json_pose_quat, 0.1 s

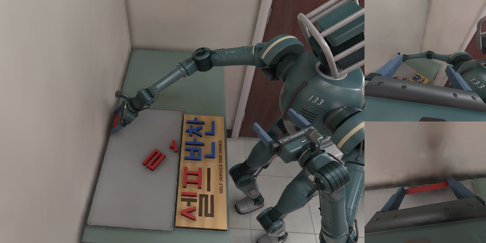R 696 -444 843, 65 -25 -72, -37 -93 -1, 107. L 347 124 1291, 5 -100 -7, -100 -5 0, 110. Base. Camera 825 531 1946, -28 -59 -76, -91 41 2
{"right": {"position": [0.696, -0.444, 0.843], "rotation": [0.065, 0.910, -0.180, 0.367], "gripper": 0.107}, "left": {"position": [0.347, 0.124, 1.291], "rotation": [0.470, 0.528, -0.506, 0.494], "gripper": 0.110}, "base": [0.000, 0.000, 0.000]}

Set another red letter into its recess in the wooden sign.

{"right": {"position": [0.685, -0.427, 0.864], "rotation": [0.067, 0.910, -0.184, 0.367], "gripper": 0.097}, "left": {"position": [0.347, 0.124, 1.290]}}
